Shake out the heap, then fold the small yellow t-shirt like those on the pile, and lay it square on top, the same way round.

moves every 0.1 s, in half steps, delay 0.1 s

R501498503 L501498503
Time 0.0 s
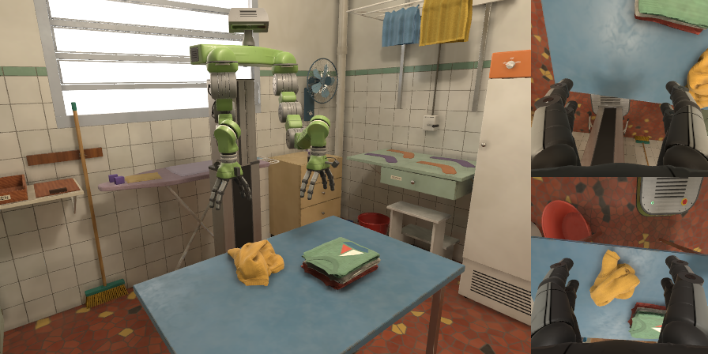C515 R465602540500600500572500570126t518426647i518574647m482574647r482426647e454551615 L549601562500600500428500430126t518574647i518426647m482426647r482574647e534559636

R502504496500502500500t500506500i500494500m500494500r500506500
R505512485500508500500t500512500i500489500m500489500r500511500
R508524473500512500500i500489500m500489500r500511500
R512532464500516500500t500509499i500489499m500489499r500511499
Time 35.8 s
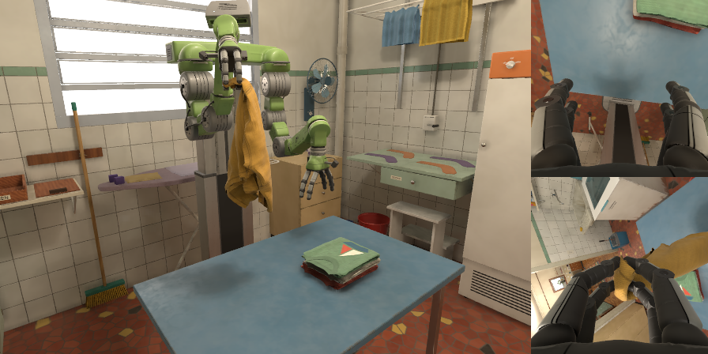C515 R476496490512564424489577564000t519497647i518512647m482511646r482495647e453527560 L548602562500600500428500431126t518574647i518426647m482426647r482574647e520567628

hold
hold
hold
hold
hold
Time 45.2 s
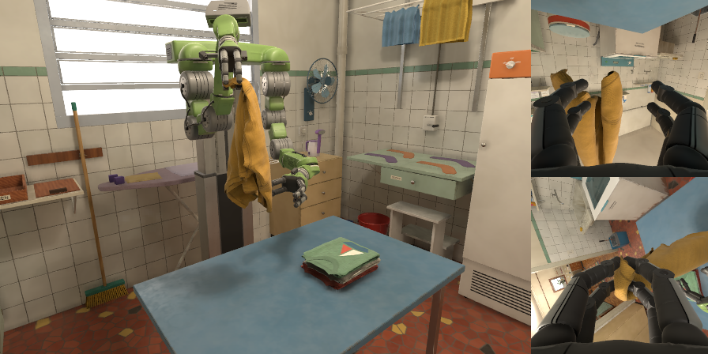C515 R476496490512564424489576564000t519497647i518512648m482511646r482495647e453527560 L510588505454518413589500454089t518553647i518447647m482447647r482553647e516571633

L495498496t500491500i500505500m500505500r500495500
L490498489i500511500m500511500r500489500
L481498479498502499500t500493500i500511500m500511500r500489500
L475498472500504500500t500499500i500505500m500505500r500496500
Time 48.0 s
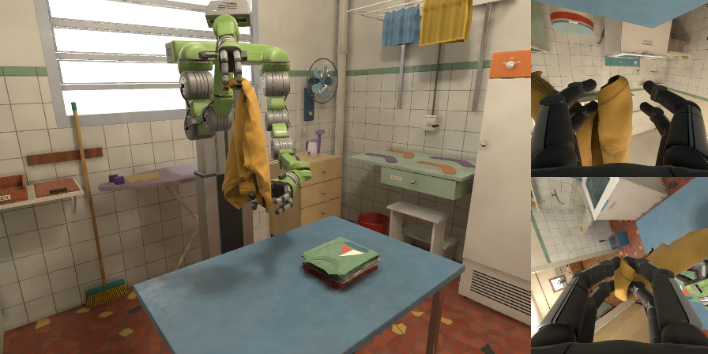C515 R476496490512564425489576564000t519497647i518512648m482511646r482495647e453527560 L498587490450518415586500449065t518540646i518460647m482460647r482540647e516568620

L508494517t500495500i500505500m500505500r500495500
L506496511t500495500i500505500m500505500r500495500
Lt500495500i500505500m500505500r500495500
Lt500495500i500505500m500505500r500495500
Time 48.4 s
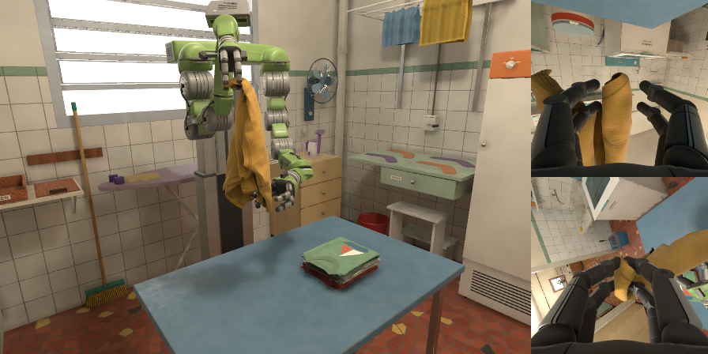C515 R476496490512564424489577564000t519497647i518512648m482511646r482495647e453527560 L499587492450517415586500449052t518534646i518466647m482466647r482534647e516569621

Lt500495500i500505500m500505500r500495500
Lt500495500i500505500m500505500r500495500
Lt500495500i500505500m500505500r500495500
L498498504t500495500i500505500m500505500r500494500
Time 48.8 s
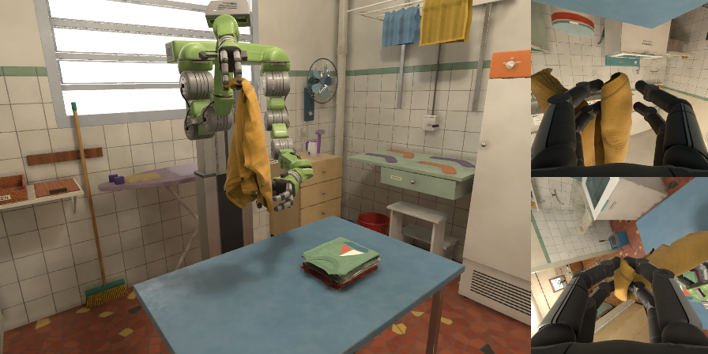C515 R476496490512564425489576564000t519497647i518512648m482511646r482495647e453527560 L499587492450517415586500449041t518528646i518471647m482471647r482529647e516569621

Lt500495500i500506500m500506500r500494500
Lt500495500i500505500m500505500r500494500
Lt500495500i500505500m500505500r500494500
Lt500495500i500506500m500506500r500494500
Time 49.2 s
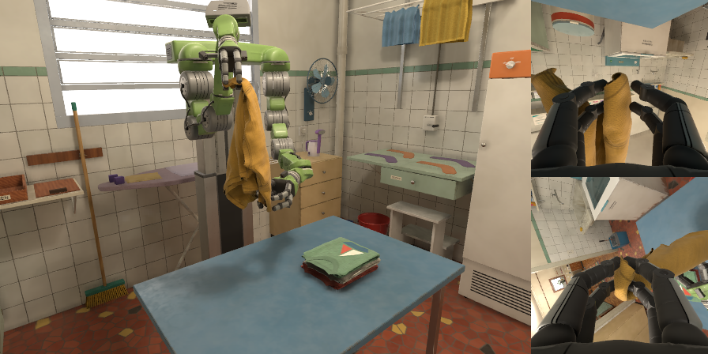C515 R476496490512564424489576564000t519497647i518512648m482511646r482495647e453527560 L499587492450517415586500449029t518522646i518477647m482477647r482522647e516569621

Lt500496500i500505500m500505500r500494500
Ri500454467 Lt500496500i500506500m500506500r500494500
Lt500496500i500506500m500506500r500494500
Lt500496500i500506500m500506500r500494500
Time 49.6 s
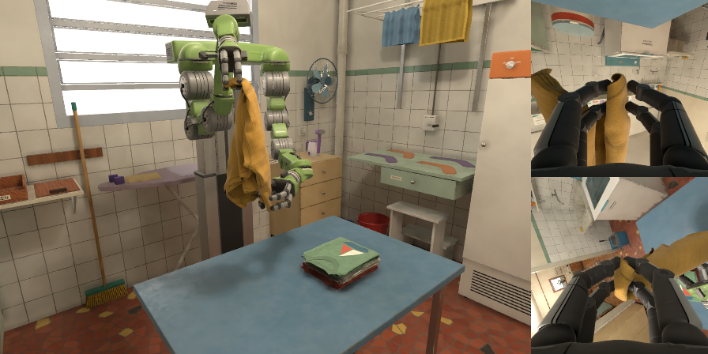C515 R476496490512564424489576564000t519497647i518512648m482511646r482495647e453527560 L499587492450517415586500449016t518516646i518484647m482484647r482515647e516569621

Lt500496500i500506500m500506500r500494500
Lt500496501i500506500m500506500r500494500
Lt500496501i500506500m500506500r500494500
Lt500495500i500506500m500506500r500494500
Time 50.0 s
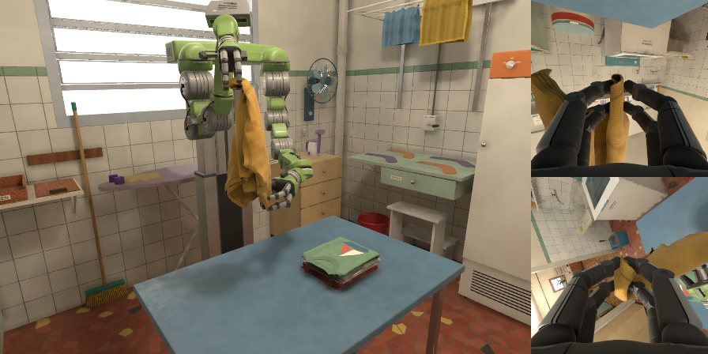C515 R476496490512564424489576564000t519497647i518512648m482511646r482495647e453527560 L499587492450517415586500449004t518511647i518491647m482490647r482509647e516569621

Lt500494499i500506499m500507499r500493499
Lt500493499i500507499m500508498r500492498
Li500508499m500506498r500494498
Lt500493496i500511495m500513494r500487494
Lt500480489i500528484m500530484r500470483
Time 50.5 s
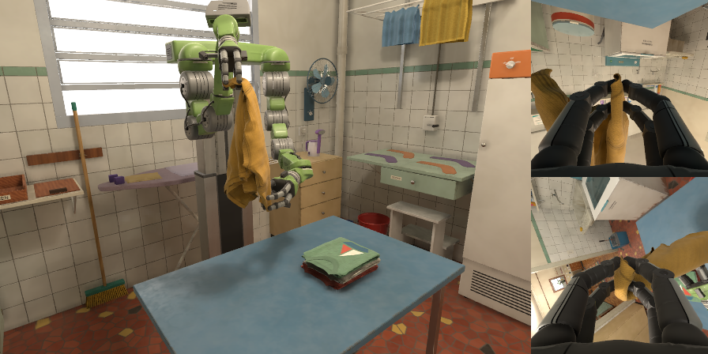C515 R476496490512564424489576564000t519497647i518512648m482511646r482495647e453527560 L499587492450517415586500449000t518508647i518493648m482491648r482508648e516569621

Lt500469481i500541470m500543470r500457469
Lt500466478i500544465m500547464r500453463
hold
Lm500546465r500453464
hold
R496500500 L505496504500500496500
R489504491 L513490510500498489500
R480510480498498499500 L524484515500494480500
R474514471 L531478520501492472500
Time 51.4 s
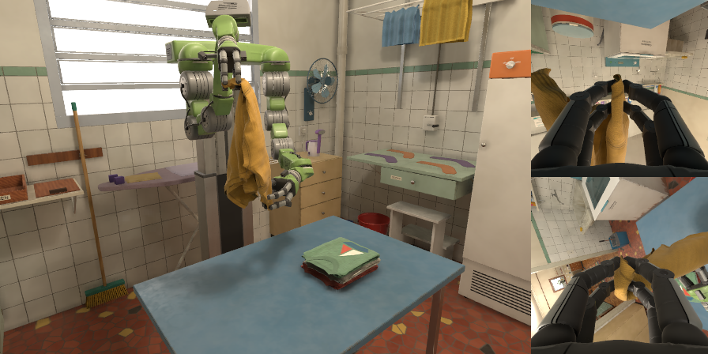C515 R475497488512564424489577563000t519497647i518512648m482511646r482495647e451528559 L501586493452520415587496450000t519508647i518493648m482491648r482508648e516568623

R471518466496498498500 L532472521501492468500e497484523
R471522466e485530469 L534470522501492468500
R473524466499498497500e483530473 L533470519499492467500
R475526467499498497500e480524485 L531468518499492467500e498498510
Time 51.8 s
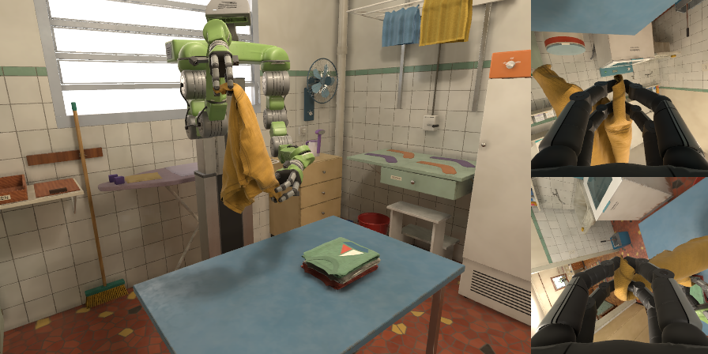C515 R469501481514563424489578562000t519497647i518512648m482511646r482495647e448534553 L508581497462530412586477455000t519508647i518493648m482491648r482508648e515566628

R477526468496498498500e479522493 L529462517501490468500
R479528469 L529464519501490468500
R480528471496498498500 L528460517499492467500
R482530472 L526462516500492465500
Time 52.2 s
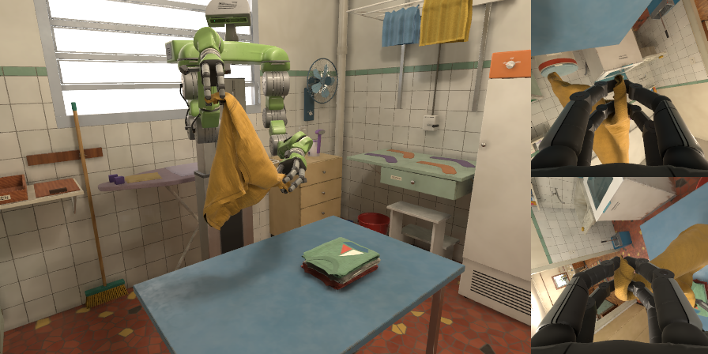C515 R465507473516562423489578561000t519497647i518512648m482511646r482495647e444539552 L515574500476538411581457460000t519508647i518493648m482491648r482508648e514565631

R482532472498498499500 L524460515502490466500
R484532471498498499500 L522460514501490468500
R486534472496498498500 L520460513501492468500
R487534475496498498500 L521458512499492467500
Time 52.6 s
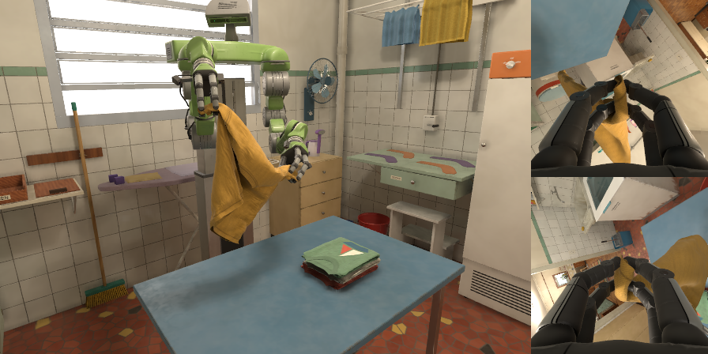C515 R461514466518561423489579560000t519497647i518512648m482511646r482495647e441544551 L520566503491542410571439465000t519508647i518493648m482491648r482508648e513563632

R486534476 L519458511499490467500
R488534477498498499500 L517456512501490468500
R491538476499498497500e492532494 L517454512501490468500e495482496
R493540477497498497500e490532498 L516452509500492465500e493480495
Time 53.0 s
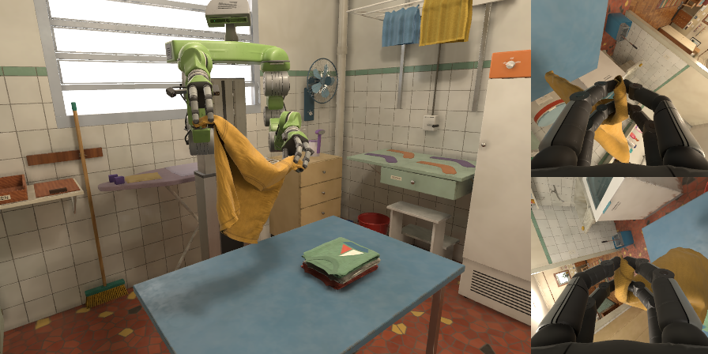C515 R459523460520560422489580559000t519497647i518512648m482511646r482495647e438550550 L525556505509543410555423469000t519508647i518493648m482492648r482508648e512560632

R494540478496498498500 L514454508502492466500
R495538481 L512452507501490468500
R499540482498498499500 L510452507499490467500
R499542482498496499500 L508452506499492467500
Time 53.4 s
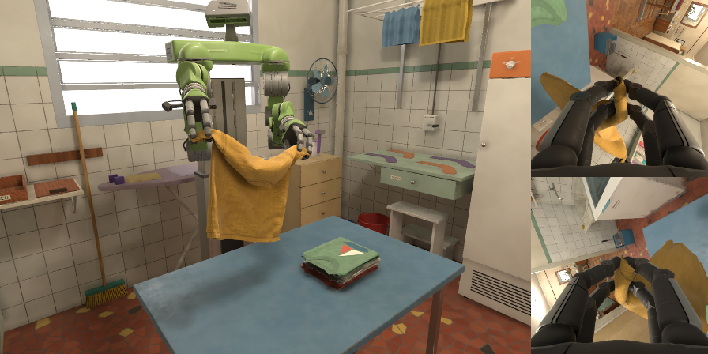C515 R458531455521559422489581558000t519497647i518512648m482511646r482495647e437555551 L528548506523540411539413471000t519508647i518493648m482492648r482508649e511558630

R500540485496496498500 L507454505500492470500
R500530489 L505462502500492476500
R502520496 L501476503500496485500
L501490503
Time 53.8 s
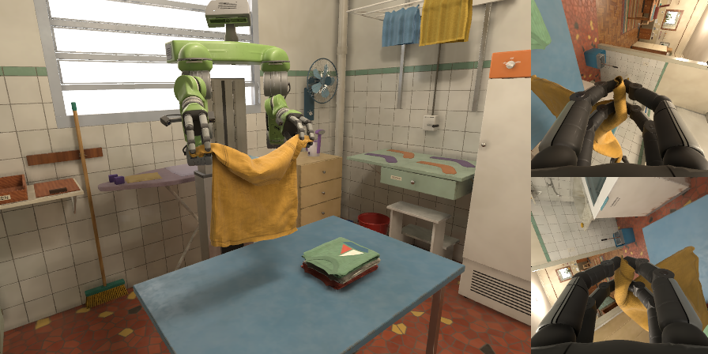C515 R458539451523557421489582556000t519497647i518512648m482511646r482495647e436559553 L530539506535535413522407472000t519508647i518493648m482492648r482508649e510557627

L500496504499500497500
hold
hold
L501498503
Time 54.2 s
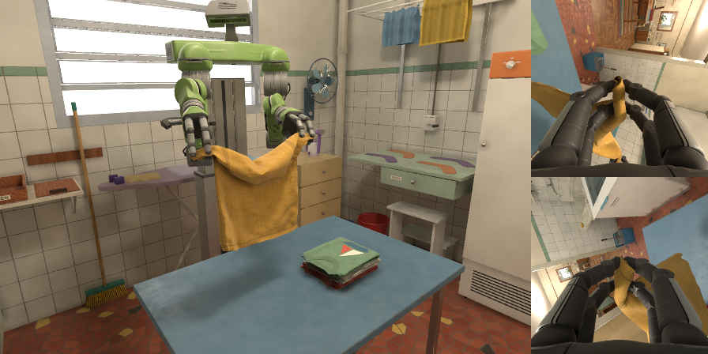C515 R458539452523557421489582556000t519497647i518512648m482511646r482495647e436559554 L530539506536534413521406472000t519508647i518493648m482492648r482508649e510557627

hold
hold
hold
hold
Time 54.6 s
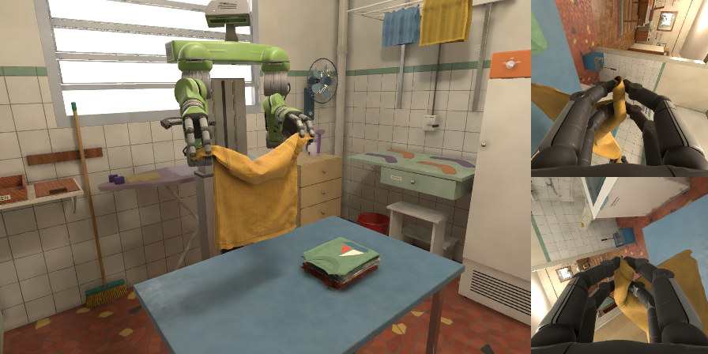C515 R458539452523557421489582556000t519497647i518512648m482511646r482495647e436559554 L530539506536534413521406472000t519508647i518493648m482492648r482508649e510557627

hold
hold
hold
hold
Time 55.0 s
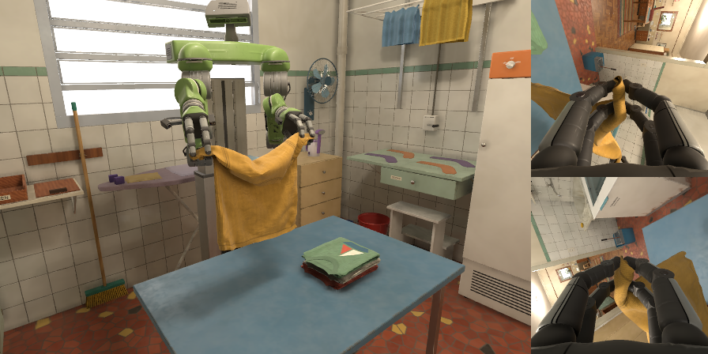C515 R458539452523557421489582556000t519497647i518512648m482511646r482495647e436559554 L530539506536534413521406472000t519508647i518493648m482492648r482508649e510557627

hold
hold
hold
hold
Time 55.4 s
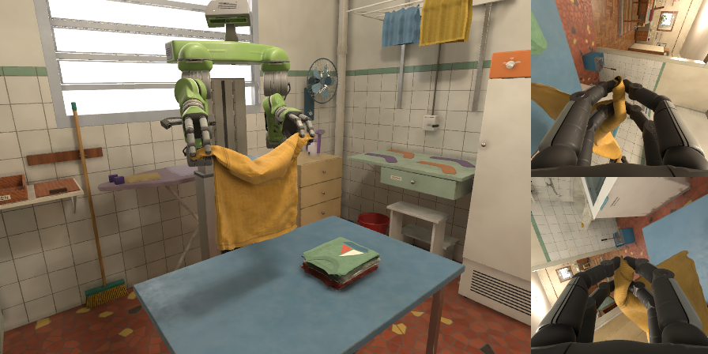C515 R458539452523557421489582556000t519497647i518512648m482511646r482495647e436559554 L530539506536534413521406472000t519508647i518493648m482492648r482508649e510557627

hold
hold
R502498505 L502500505
R504498506 L503500508 B501499500
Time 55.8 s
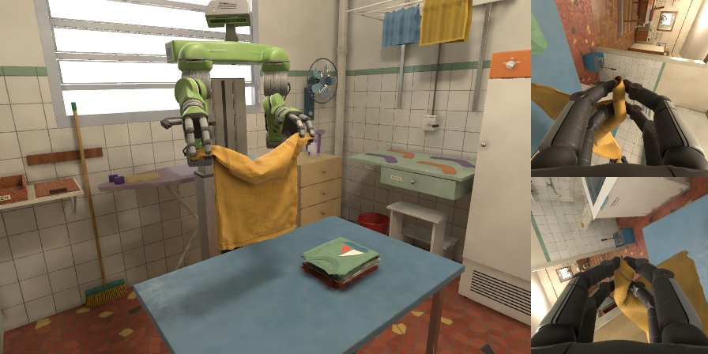C515 R458539452523557421489582556000t519497647i518512648m482511646r482495647e436559554 L530539506536534413521406472000t519508647i518493648m482492648r482508649e510557627

R507498510 L506498511 B501497499
R509498510 L508498512 B502496499
R509498510 L510498513 B502495498
R511498514501498498500 L511498516500498500500 B502494498
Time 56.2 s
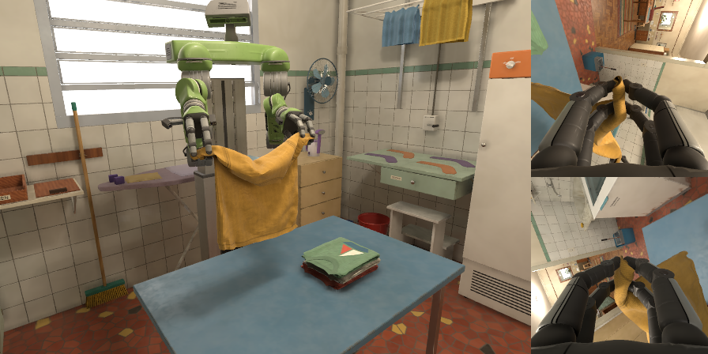C515 R459539452523557421489582556000t519497647i518512648m482511646r482495647e435559553 L530539506536534413521406472000t519508647i518493648m482492648r482508649e509557627

R516498518 L513498519 B503492498
R518498519500498500500 L514500522 B503491498
R517496521 L516498522 B504490497
R521498522 L517500525500498500500 B504490497
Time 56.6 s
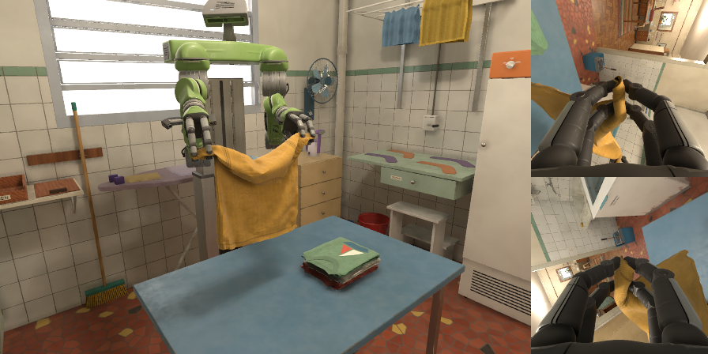C515 R458539452523557422489582557000t519497647i518512648m482511646r482495647e434560552 L530539506536534413521406472000t519508647i518493648m482492648r482508649e508558627

R522498525500498500500 L520498529 B505489497
R524498524 L522500529500498500500 B505488496
R527498527500498500500 L524496530 B505487496
R527498527 L523498532501498498500 B505486496
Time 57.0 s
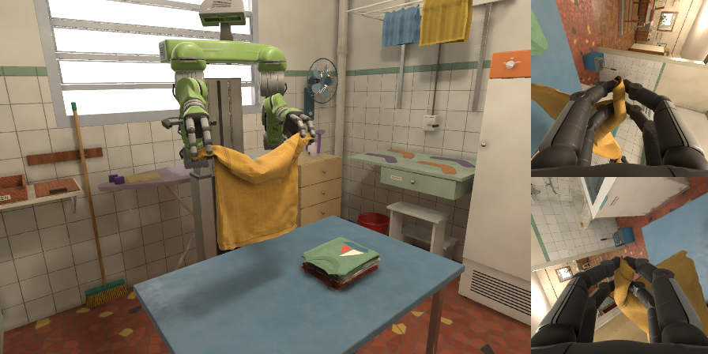C515 R459539452523558421489582557000t519497647i518512648m482511646r482495647e432560551 L530539507536534413522406472000t519508647i518493648m482492648r482508649e505558626

R528498530500498500500 L524500535 B506486496
R528498532498498499500 L526498535500496500500 B506485495
R530498531498496499500 L528498536 B506485495
R532500532 L530500537 B506484495
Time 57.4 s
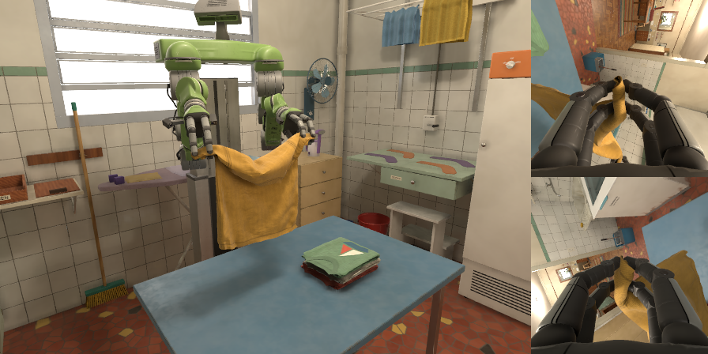C515 R459539452523557421489582556000t519497647i518512648m482511646r482495647e429562549 L531539507536534413522407472000t519508647i518493648m482492648r482508649e502559626

R531498533500498500500 L527498538500498500500 B506484496
R533498534 L529498539 B507483496
R533498534500498500500 L529498539500498500500 B507483495
R534498532500496500500 L530498537 B507483495
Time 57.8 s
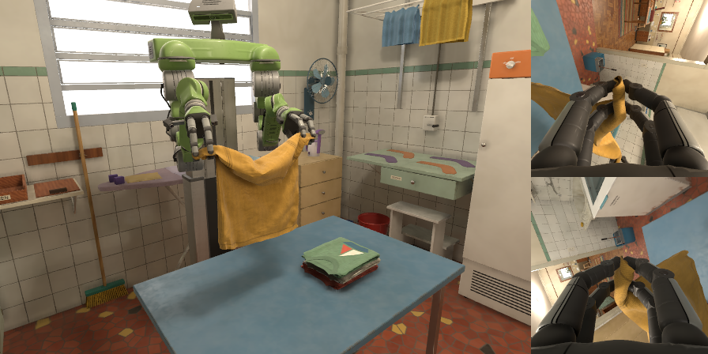C515 R460539453523557421489582556000t519497647i518512648m482511646r482495647e425562547 L531539507536535413522407472000t519508647i518493648m482492648r482508649e497559625

R532500532 L528500536501496498500 B506484495
R531498533 L527498538 B506484495
R531498533500498500500 L529498539 B506484495
R531498533 L529498539498498499500 B507484495
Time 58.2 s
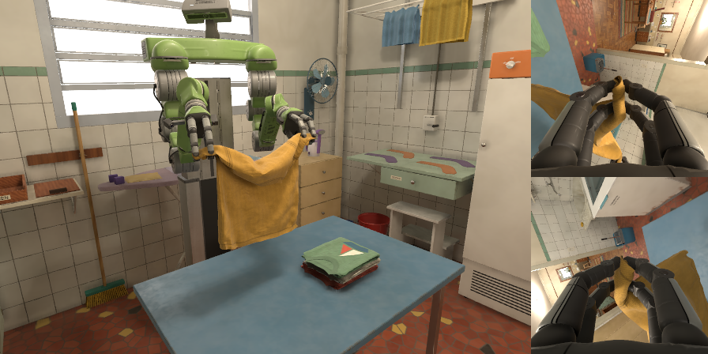C515 R460539453523557421489582556000t519497647i518512648m482511646r482495647e422563545 L531539507536535413521407471000t519508647i518493648m482492648r482508649e492559624

R529498533500496500500 L528500536 B507484495
R530498531 L525500533500498500500 B506484495
R529500528 L525500533 B505485496
R527500527500498500500 L522498534500498500500 B505486496
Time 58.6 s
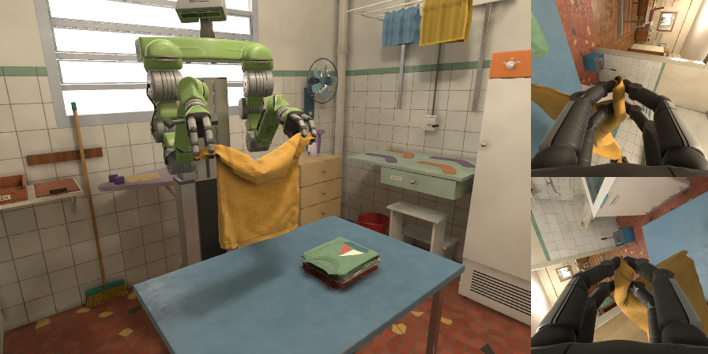C515 R460539453523557421489582556000t519497647i518512648m482511646r482495647e418563542 L531539507536534413521406472000t519508647i518493648m482492648r482508649e486559623

R525498528 L522498534 B506487496
R525496528500498500500 L521498531500498500500 B505487496
R524498524 L523500528500498500500 B505488497
R522498520500498500500 L520498524 B504489497
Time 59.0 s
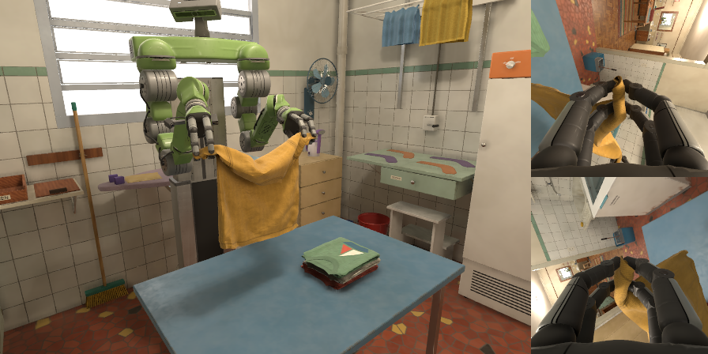C515 R460539453523557421489582556000t519497647i518512648m482511646r482495647e416563540 L531539508536535413521407472000t519508647i518493648m482492648r482508649e480559620

R517498521 L516498524500498500500 B504490497
R517498521 L514500524 B504491497
R515498520500498500500 L513498521 B503492498
R513500515e505504502 L512498516 B503493498
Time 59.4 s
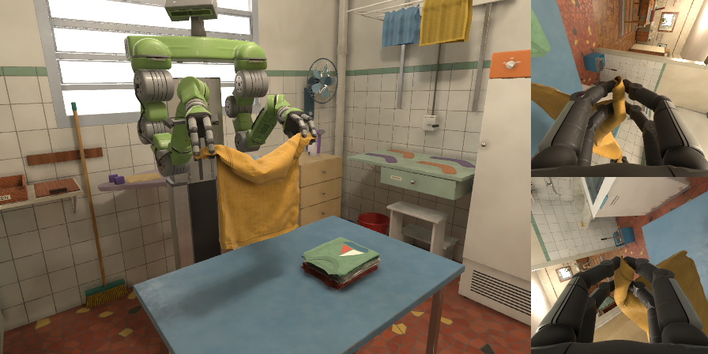C515 R460539453523557421489582556000t519497647i518512648m482511646r482495647e414563538 L531539508536535413522407472000t519508647i518493648m482492648r482508649e475559618

R510500513e506504501 L511500516500498500500 B502494498
R509498510e504502502 L507500514 B502496499
R506496507e503500503 L505498509 B501497499
R503498508e501500503 L503498508 B501498499
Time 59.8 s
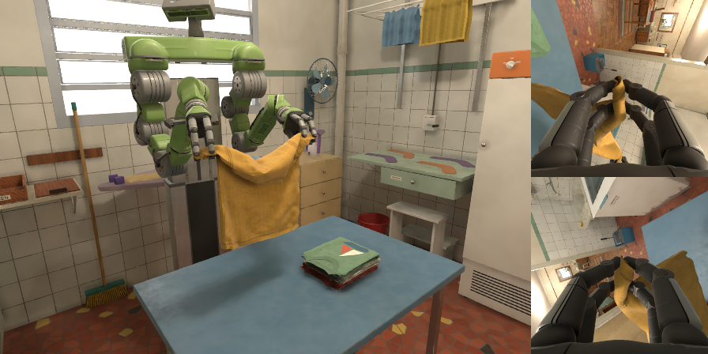C515 R460539453523557421489582556000t519497647i518512648m482511646r482495647e413563537 L532539508536535414522407472000t519508647i518493648m482492648r482508649e473559616

Re501502503
R500498504
hold
hold
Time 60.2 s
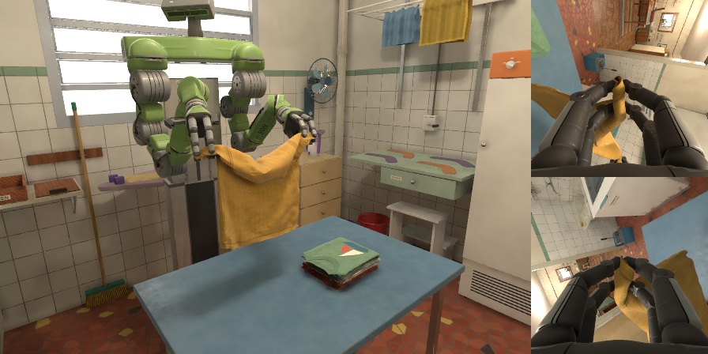C515 R460539453523557421489582557000t519497647i518512648m482511646r482495647e413563537 L532539508536535413522407472000t519508647i518493648m482492648r482508649e473559616

hold
hold
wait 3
R488502497 L490502498504496502500
R475506491502498501500 L483506495505492502500e513502501
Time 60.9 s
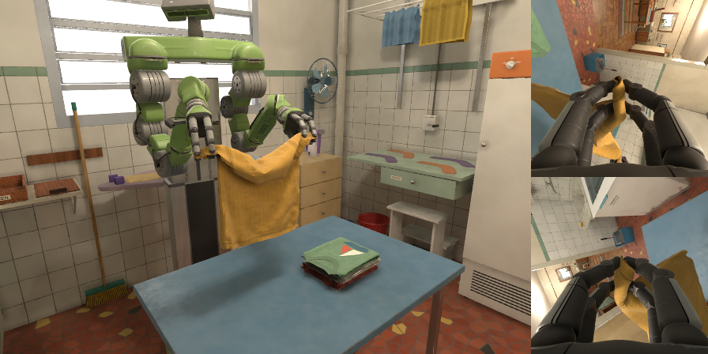C515 R460539453523557421489582557000t519497647i518512648m482511646r482495647e413564537 L531539508537536414523407471000t519508647i518493648m482492648r482508649e473559616

R462508483503498503500 L474508491508488506500e520508494
R454510480503498503500 L467510490510486507500
R451512476503498503500 L466510487512484507500
R451512476503498503500 L466510487512484507500
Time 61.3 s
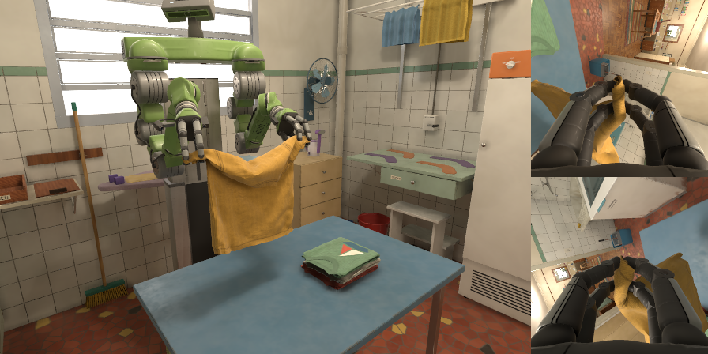C515 R450542448523560424486580558000t519497647i518512648m482511646r482495647e409564536 L525542505544544422531411467000t519508647i518493648m482492648r482508649e478559614

R451512476503498503500 L466510487512484507500
R452512479505500504500 L466512487512484507500
R452512479505500504500 L466512487512484507500
R454512480503498503500 L468510488512484507500
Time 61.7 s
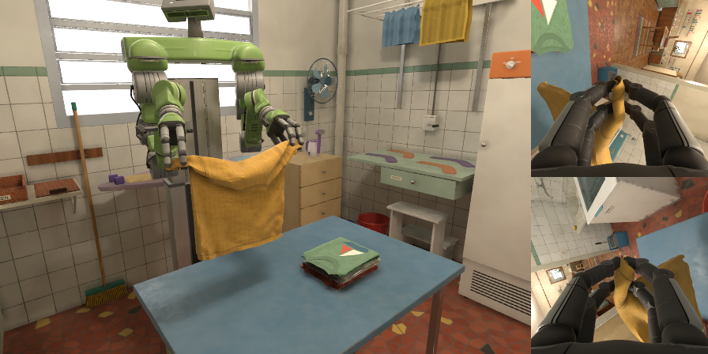C515 R442544444522563425484578561000t519497647i518512648m482511646r482495647e406564534 L519545502549552430538415464000t519508647i518493648m482492648r482508649e481557608

R462510483501498503500 L473508492510486507500
R471506487501498503500 L480504496507490505500
L489502500
R496498500
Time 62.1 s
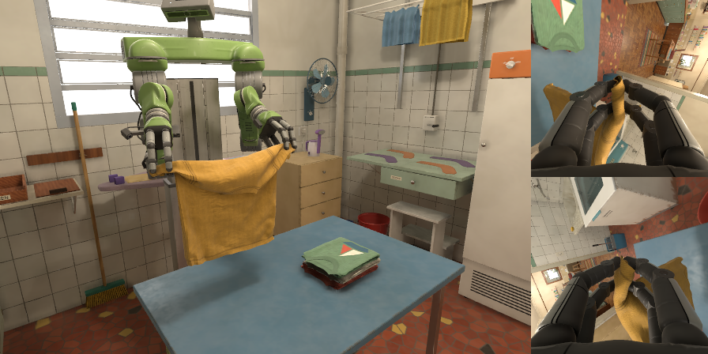C515 R435546440522564427481577561000t519497647i518512648m482511646r482495647e404564533 L515546501552557437544418463000t519508647i518493648m482492648r482508649e482555603

hold
L501500503
hold
hold
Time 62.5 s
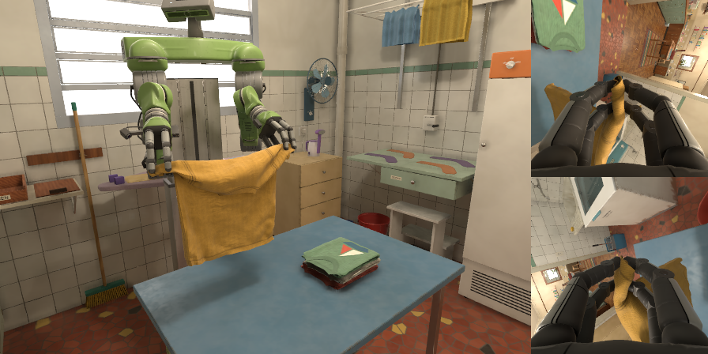C515 R436546440522564426481577561000t519497647i518512648m482511646r482495647e404564533 L515546501552557437544418463000t519508647i518493648m482492648r482508649e482555603

R497500501
hold
R497498501
R499498502
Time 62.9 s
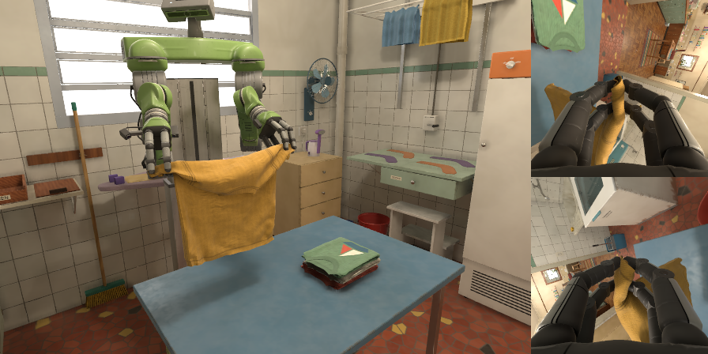C515 R435546440522564426481577561000t519497647i518512648m482511646r482495647e404565533 L515546501552557437544418463000t519508647i518493648m482492648r482508649e482555603

hold
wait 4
R509450480 L517450486e503500444
R519410462 L534410473
R516424468 L528422475
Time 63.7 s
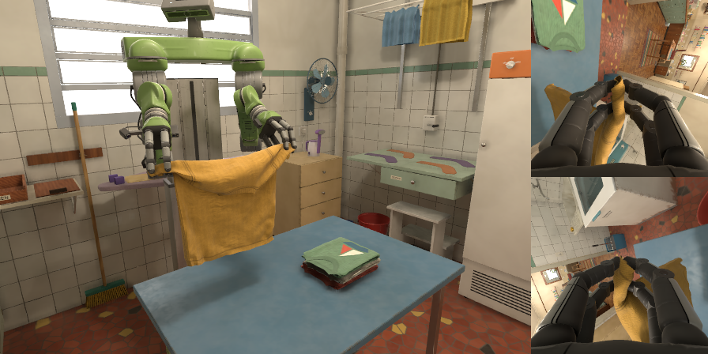C515 R436540438522564426482577561000t519497647i518512648m482511646r482495647e407558526 L517540499552557436544418463000t519508647i518493648m482492648r482508649e482554594

R504492491 L509492495
R483612523 L483612523
R466700548 L466700548
R469662545 L470664548
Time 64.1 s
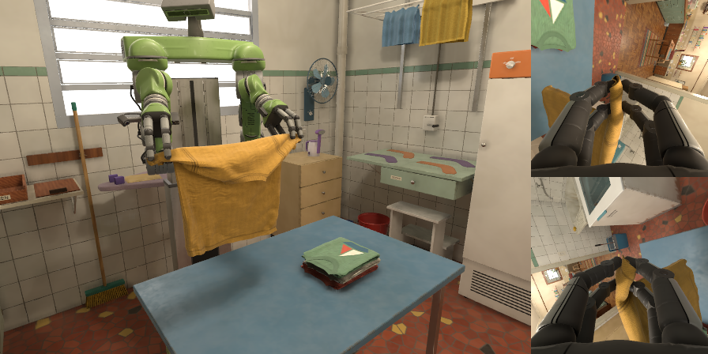C515 R436550436522565427481576562000t519497647i518512648m482511646r482495647e402568537 L518549498552558437544419462000t519508647i518493648m482492648r482508649e482560606

R488542521 L490546522
R519394478500500500500 L517394477
R535302450 L535300450
R527334459 L529332460
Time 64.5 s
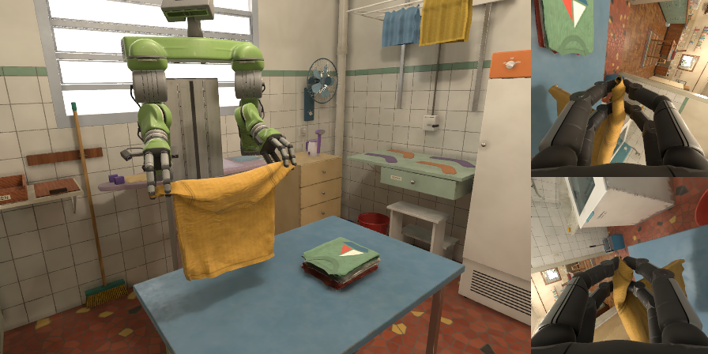C515 R436548439522563426482577561000t519497647i518512648m482511646r482495647e406561529 L517548501552556436544418464000t519508647i518493648m482492648r482508649e482556597

R508452486 L510452487
R482606525 L482608525
R463698554 L463700554
R468662552 L468662552
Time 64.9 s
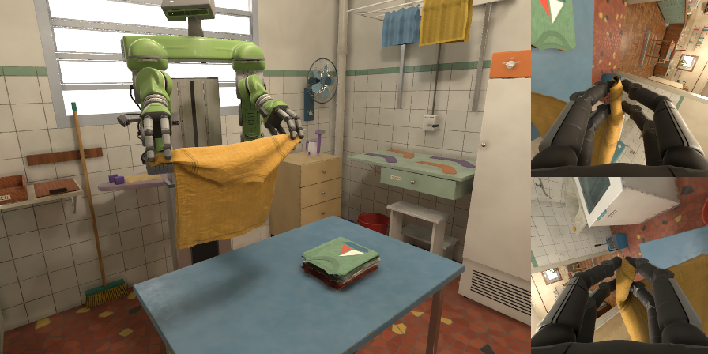C515 R436550436522565427481576562000t519497647i518512648m482511646r482495647e402567537 L518549498552558437544419462000t519508647i518493648m482492648r482508649e482560606

R488546521 L490546522
R519396476 L518396475
R536304448 L536304448
R527336457e550410378 L529336458
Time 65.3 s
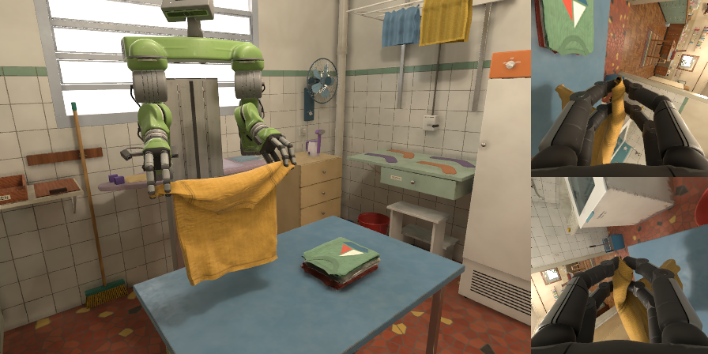C515 R436548439522563426482577561000t519497647i518512648m482511646r482495647e405561529 L517548501552556436544418464000t519508647i518493648m482492648r482508649e482556597

R508450486 L510450487
R482608525 L482606527
R464698556 L462698556
R466660553 L470664552
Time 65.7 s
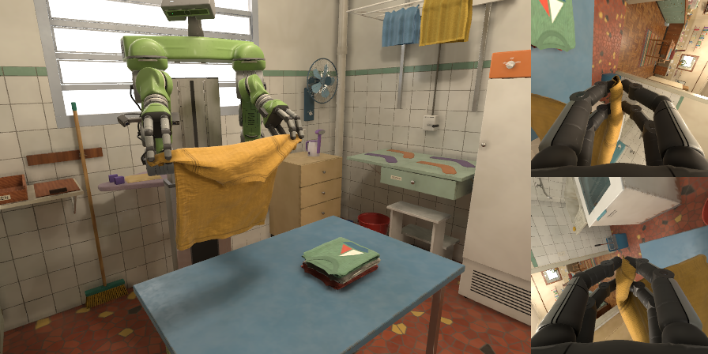C515 R437550436522565427481576562000t519497647i518512648m482511646r482495647e402568537 L518549498552558437544419462000t519508647i518493648m482492648r482508649e482560606

R484560526 L489564526
R501492498 L500492500
R505474489 L505472489
R503476493 L504474491
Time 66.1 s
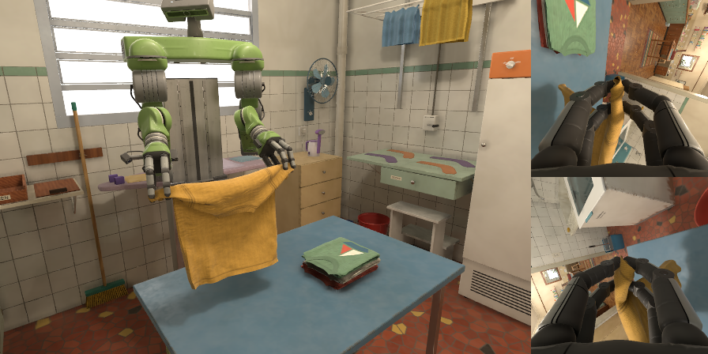C515 R433561441522564426482577561000t519497647i518512648m482511646r482495647e400570542 L515561504552557436544418463000t519508647i518493648m482492648r482508649e482561610

hold
R498496505
L496496509
hold
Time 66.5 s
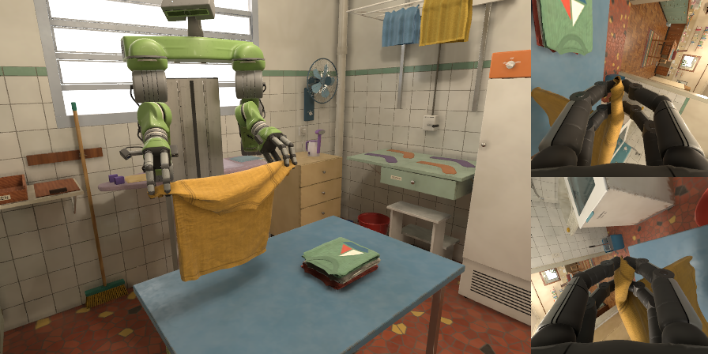C515 R434559440522564427482577562000t519497647i518512648m482511646r482495647e401570541 L515559502552557437544418462000t519508647i518493648m482492648r482508649e482561610

hold
hold
hold
hold
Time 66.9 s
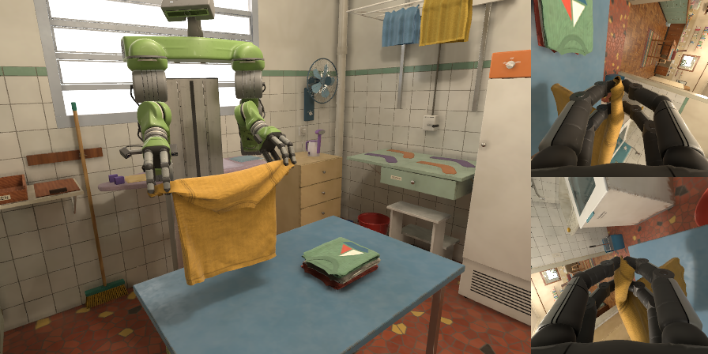C515 R434559440522564427481577562000t519497647i518512648m482511646r482495647e401570541 L515559503552557437544418463000t519508647i518493648m482492648r482508649e482561610

hold
hold
hold
hold
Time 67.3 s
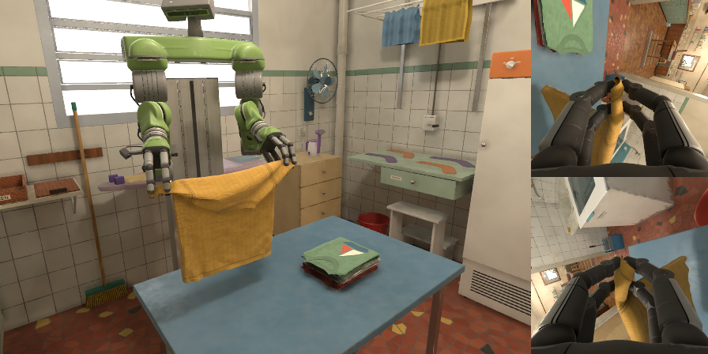C515 R433559441522564427481577562000t519497647i518512648m482511646r482495647e401570541 L515559503552557437544418463000t519508647i518493648m482492648r482508649e482561610

hold
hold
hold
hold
